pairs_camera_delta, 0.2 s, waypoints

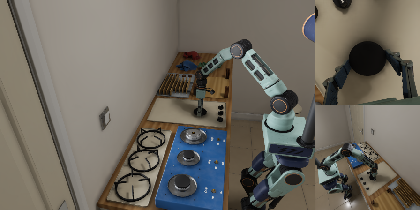R 306 38 1859, 4 86 51, -26 50 -83, 93. Base. Camera 1886, -5 -86 -51

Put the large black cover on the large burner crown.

position x=-7 y=-16 z=-35 rotation rx=+0.0 ry=+0.0 rz=-0.1 grip=-10 | base forward=+0 left=+0 turn_left=+0.0
